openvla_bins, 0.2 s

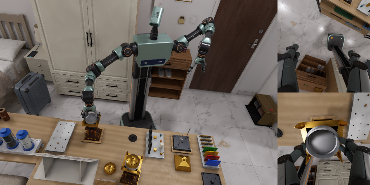R -370 192 1435, -10 72 69, -99 -12 -2, 84, tips 0 -54 145, 12 46 146, -12 47 146. L 493 -183 1600, -9 73 67, -95 13 -27, 126, tips 0 75 145, 12 -74 147, -12 -74 147. Base. Camera 1377, 9 -73 -67

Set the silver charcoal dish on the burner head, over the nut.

128 129 128 128 128 128 140 128 128 128 128 128 128 128 128 128 128 128 128 128 128 128 255 128 128 128 128 128 128 128 128 128 128 128 128
